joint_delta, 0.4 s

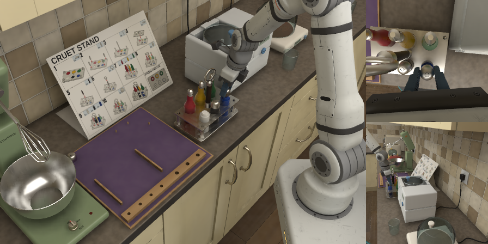R joints 62 21 122 13 28 -41, 304 -404 124, 17 -10 -98, -52 -85 0, 30. Torso joints 580. Base. Camera 450 650 1011, 0 -71 -70, -100 -1 1

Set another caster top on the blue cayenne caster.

R501514510520470478489 B500500500
